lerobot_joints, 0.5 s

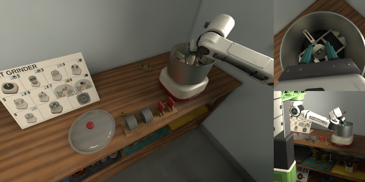R joints 96 70 -88 112 43 -79 -124, 759 -451 1048, 43 -38 -82, -67 -74 0, 42. Torso joints 484. Base. Camera 503 146 1402, 51 -41 -75, -63 -78 0
{"j1.pos": 96.3, "j2.pos": 70.4, "j3.pos": -88.1, "j4.pos": 111.7, "j5.pos": 43.4, "j6.pos": -78.7, "j7.pos": -123.6, "grip.pos": 45, "t1.pos": 483.9, "forward.pos": 0.0, "left.pos": 0.0, "turn_left.pos": 0.0}

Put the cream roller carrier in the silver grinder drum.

{"j1.pos": 96.5, "j2.pos": 69.6, "j3.pos": -88.9, "j4.pos": 111.4, "j5.pos": 42.4, "j6.pos": -78.1, "j7.pos": -123.7, "grip.pos": 35, "t1.pos": 484.0, "forward.pos": 0.0, "left.pos": 0.0, "turn_left.pos": 0.0}
